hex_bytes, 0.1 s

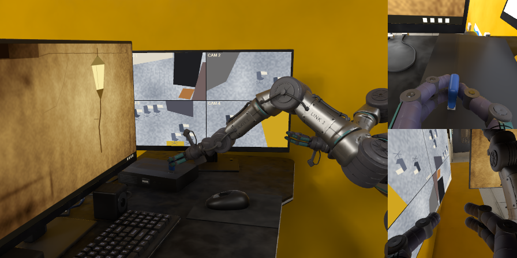R 277 259 1113, -92 -26 30, -31 0 -95, 22, tips 0 -17 96, 8 16 97, -8 16 97. L -66 332 1100, -84 44 33, 37 2 93, 2, tips 0 8 95, 8 -5 97, -8 -6 96. Camera 413, 0 21 98, 100 1 0

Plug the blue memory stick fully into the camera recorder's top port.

800800800800800800BA88008008008008008008008008007F67FF802800800800FFF800800800800800800800800800
